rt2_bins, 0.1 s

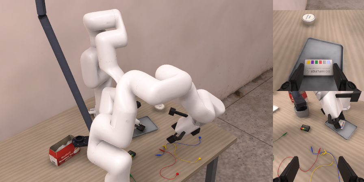R 348 -40 123, -62 31 -72, 44 90 0, 89. L 211 168 31, 59 39 -70, 55 -83 0, 69. Camera -12 -1328 1215, 12 83 -54, 99 -15 -1

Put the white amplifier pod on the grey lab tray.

0 128 128 128 128 128 128 0 128 128 128 128 128 128 83
